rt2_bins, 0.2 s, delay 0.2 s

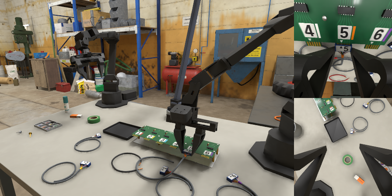R 307 -238 233, 6 50 -86, 97 -22 -5, 66. L 292 246 47, 26 5 -96, -18 98 1, 29. Camera 727 508 357, -69 -67 -27, -70 72 -3

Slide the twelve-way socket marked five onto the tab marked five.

0 128 128 128 128 128 128 0 128 128 128 128 128 128 83
